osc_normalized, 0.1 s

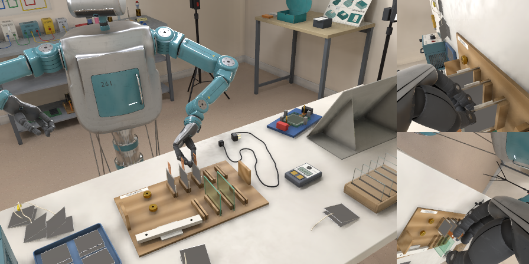R 494 -281 271, 80 42 -43, -59 70 -41, 22, tips 15 29 125, 24 65 125, 6 66 125. L 576 164 76, 81 9 -58, -11 99 0, 0, tips 16 -40 124, 25 -52 126, 7 -53 124. Base. Camera 1555 -124 785, -82 27 -50, 34 94 -6

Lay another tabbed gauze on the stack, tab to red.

[0.000, 0.000, 0.000, 0.000, 0.000, 0.000, 0.54, 0.000, 0.000, 0.000, 0.000, 0.000, 0.000, 0.000, 0.000, 0.000, 0.003, 0.004, 0.035, 0.000, 0.000, 0.000, 1.00, 0.000, 0.000, 0.000, 0.000, 0.000, 0.000, 0.000, 0.000, 0.000, 0.000, 0.000, 0.000]
